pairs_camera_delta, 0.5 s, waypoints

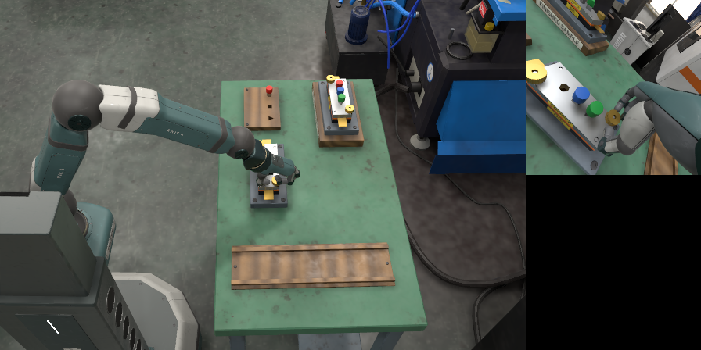R 35 25 1378, -9 58 81, 98 -7 16, 20, tips 17 22 106, 17 72 108, 6 44 74. Base. Camera 1171, 1 -60 -80

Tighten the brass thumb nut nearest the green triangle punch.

position x=+4 y=+0 z=-2 rotation rx=-20.9 ry=-12.6 rz=-34.0 grip=+1 thumb thumb_x=-1 thumb_y=+0 thumb_z=+0 index index_x=+0 index_y=+0 index_z=+0 middle middle_x=+0 middle_y=+0 middle_z=+0 | base forward=+0 left=+0 turn_left=+0.0
